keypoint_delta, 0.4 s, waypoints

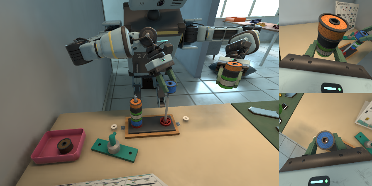R 117 282 461, 41 80 -44, -72 -1 -69, 52. L 343 271 467, -50 40 -77, -84 -1 54, 52. Base. Camera 511, -1 56 83, 100 2 0

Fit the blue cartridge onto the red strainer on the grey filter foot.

R501540503497499497503499503 L500500500504499498496499503
